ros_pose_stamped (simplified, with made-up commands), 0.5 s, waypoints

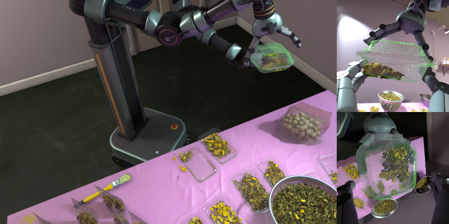R 703 -83 1087, 28 10 -95, 78 55 29, 126, tips 0 -88 138, 12 86 140, -12 86 139. L 692 -57 1043, 52 -67 53, -81 -57 8, 105, tips 0 64 145, 12 -61 146, -12 -55 147. Camera 805 -894 1613, -40 58 -71, 87 47 -10
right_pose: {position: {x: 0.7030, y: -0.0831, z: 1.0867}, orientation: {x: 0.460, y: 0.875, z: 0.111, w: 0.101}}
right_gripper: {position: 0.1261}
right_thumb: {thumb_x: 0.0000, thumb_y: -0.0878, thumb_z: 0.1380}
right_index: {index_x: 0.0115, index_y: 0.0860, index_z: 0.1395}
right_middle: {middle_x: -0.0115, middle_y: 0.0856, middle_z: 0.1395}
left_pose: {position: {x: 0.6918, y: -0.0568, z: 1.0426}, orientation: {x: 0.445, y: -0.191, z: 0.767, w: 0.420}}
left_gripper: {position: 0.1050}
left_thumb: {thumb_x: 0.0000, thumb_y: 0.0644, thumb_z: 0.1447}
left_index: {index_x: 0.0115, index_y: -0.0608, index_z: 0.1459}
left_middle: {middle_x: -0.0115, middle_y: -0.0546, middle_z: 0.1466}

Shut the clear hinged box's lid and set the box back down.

right_pose: {position: {x: 0.7083, y: -0.0820, z: 1.0642}, orientation: {x: 0.459, y: 0.880, z: -0.043, w: 0.113}}
right_thumb: {thumb_x: 0.0000, thumb_y: -0.0877, thumb_z: 0.1381}
right_index: {index_x: 0.0115, index_y: 0.0863, index_z: 0.1393}
right_middle: {middle_x: -0.0115, middle_y: 0.0863, middle_z: 0.1390}
left_pose: {position: {x: 0.6916, y: -0.0570, z: 1.0425}, orientation: {x: 0.446, y: -0.192, z: 0.767, w: 0.419}}
left_gripper: {position: 0.0909}
left_thumb: {thumb_x: 0.0000, thumb_y: 0.0536, thumb_z: 0.1472}
left_index: {index_x: 0.0115, index_y: -0.0518, index_z: 0.1479}
left_middle: {middle_x: -0.0115, middle_y: -0.0486, middle_z: 0.1469}
